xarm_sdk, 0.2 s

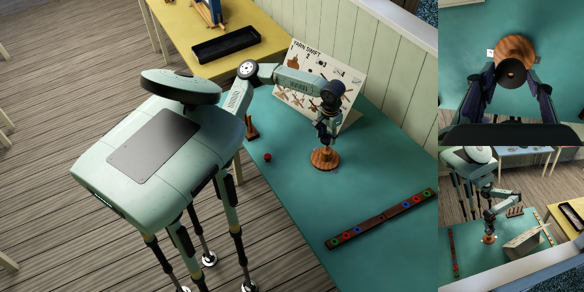R 571 -292 142, 1 0 -100, -33 -94 0, 52. Base. Camera -397 -701 1317, 44 49 -75, 62 -77 -14
arm.set_servo_cartesian([571.2, -291.8, 142.2, -179.9, -0.3, -19.1])
arm.set_gripper_position(367)
base.move(0.0, 0.0, 0.0)

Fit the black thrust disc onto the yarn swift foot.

arm.set_servo_cartesian([567.8, -295.2, 139.6, -179.9, -0.2, -19.1])
arm.set_gripper_position(288)
base.move(-0.1, 0.1, 0.0)
